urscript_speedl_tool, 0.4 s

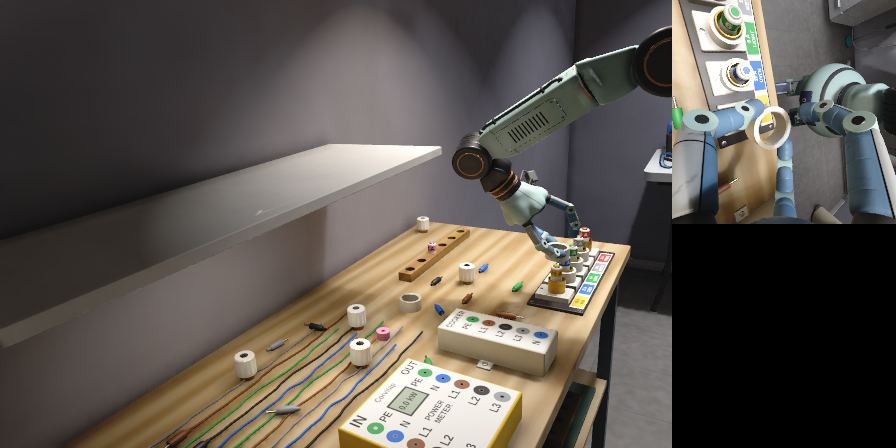R 420 382 967, 67 73 -8, 24 -32 -92, 43, tips 0 -31 146, 21 12 144, -28 17 147. Base. Camera 514, -3 30 95, 100 9 0

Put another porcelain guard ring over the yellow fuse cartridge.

speedl(in_tool([-0.003, -0.007, 0.023, -0.03, 0.06, -0.07]), a=5)
rq_move(216)
set_thumb([0.000, 0.001, 0.000])
set_index([-0.003, -0.002, 0.001])
set_middle([0.000, -0.004, 0.000])
set_base([0.000, 0.000, 0.000])
